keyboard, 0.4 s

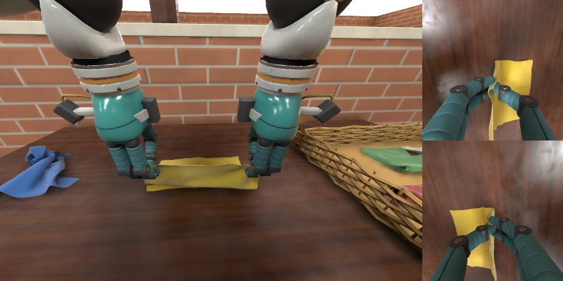R 83 170 209, 0 98 19, 1 19 -98, 0, tips 0 -4 146, 12 2 147, -12 4 147. L -114 169 205, 0 98 19, 0 -19 98, 0, tips 0 6 145, 12 -4 146, -12 -5 147. Base. Head 0 29. Camera 261, 0 48 88, 100 0 0

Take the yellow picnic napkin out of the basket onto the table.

R> f28 s32 i3 L> f29 s32 i3
